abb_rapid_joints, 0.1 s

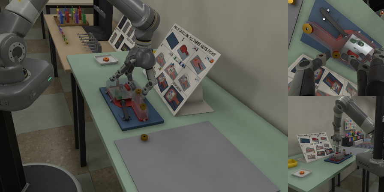R joints -73 44 -75 113 27 75 165, 522 139 948, 0 0 -100, -87 49 0, 34, tips 0 -30 176, 30 119 162, 0 27 178, -30 125 157. Torso joints 718. Base. Camera 607 -769 1450, -6 86 -51, 99 12 9
MoveAbsJ [-73.5,44.0,-75.3,112.8,27.5,75.5,165.1], vmax, fine, tool0;
g_MoveTo 33.6;
Set_thumb [0.0,-30.2,176.1];
Set_index [30.3,118.8,162.1];
Set_middle [0.0,26.7,177.8];
Set_ring [-30.3,124.9,156.9];
Set_torso [718.1];
Set_base [0.0,0.0,0.0];

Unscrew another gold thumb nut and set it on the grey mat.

MoveAbsJ [-74.0,45.3,-76.3,113.2,28.6,76.1,163.8], vmax, fine, tool0;
g_MoveTo 23.6;
Set_thumb [0.0,-24.2,176.1];
Set_index [30.3,124.3,156.6];
Set_middle [0.0,22.8,178.3];
Set_ring [-30.3,124.3,156.5];
